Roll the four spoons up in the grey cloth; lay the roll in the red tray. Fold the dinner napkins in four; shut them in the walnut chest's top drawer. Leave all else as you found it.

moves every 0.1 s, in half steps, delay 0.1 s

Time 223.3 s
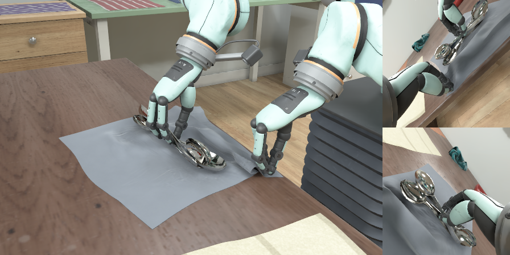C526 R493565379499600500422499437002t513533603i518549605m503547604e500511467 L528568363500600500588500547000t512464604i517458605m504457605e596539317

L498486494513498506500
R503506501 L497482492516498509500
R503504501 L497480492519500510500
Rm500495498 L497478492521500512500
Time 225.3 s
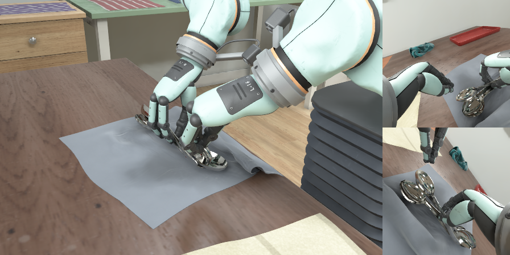C526 R494565379500600500422500437002t513532604i517548605m504545604e500511467 L502553351476586546588499547000t511465604i518460605m504457605e598543317

L458512500
L458512500498500501500
L458514500t501497499
L460512501497500499500
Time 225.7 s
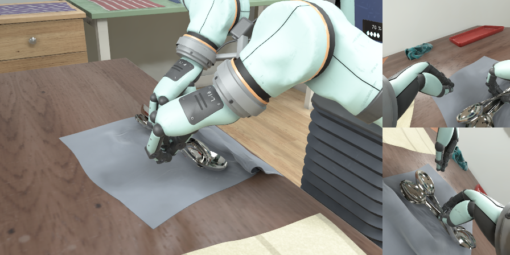C526 R494565379500600500422500437002t513532604i517548605m504545604e500511467 L492556351476586546588499547000t511465604i519460605m504457605e591543322

L464516500
L468520500498498501500
L480526503
L491528503498500501500
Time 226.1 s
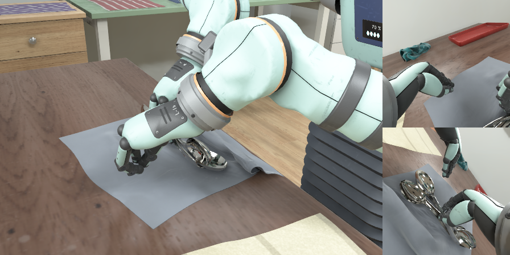C526 R494565379500600500422500437002t513532604i517548605m504545604e500511467 L483560351477586545588499547000t511465604i519460605m504457605e584543327

L498524501
Ri500496499 L501516502
hold
hold
